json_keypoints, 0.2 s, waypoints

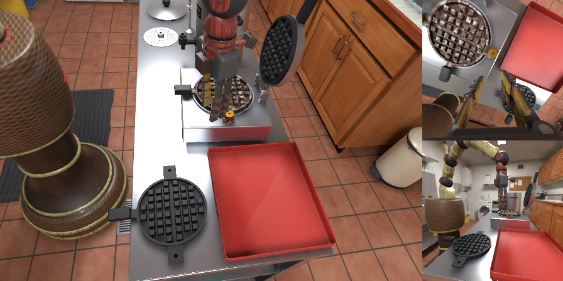R 572 -427 977, 0 0 -100, 19 -98 0, 44. Camera 361 -826 1445, 29 51 -81, 92 -39 8
{"arm": {"points": [571.7, -427.5, 1097.3, 566.0, -396.1, 977.3, 577.8, -458.7, 977.3]}}

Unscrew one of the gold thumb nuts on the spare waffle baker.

{"arm": {"points": [614.7, -421.4, 1084.9, 620.9, -389.3, 965.2, 610.1, -452.0, 964.7]}}
